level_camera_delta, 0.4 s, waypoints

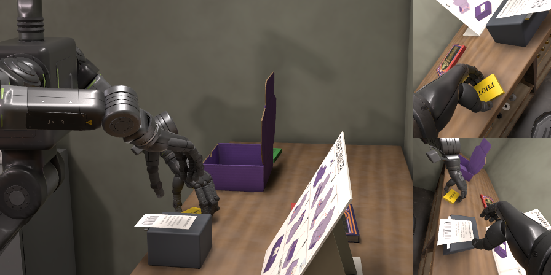R -76 381 1258, 13 98 15, 64 -20 74, 60, tips 15 9 124, 21 84 125, 4 84 126, -12 85 122, -28 87 109. L -48 532 1496, 0 100 0, -79 0 62, 62, tips 15 -9 125, 21 -91 126, 4 -80 126, -12 -82 122, -28 -90 109. Base. Camera 1398, 0 22 97, 100 2 0

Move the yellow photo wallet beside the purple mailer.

R500500500500500500501t500500500i500501500m500501500r500500500l500500500 L500500500500500500499t500501500i500502500m500501500r500506500l500500500
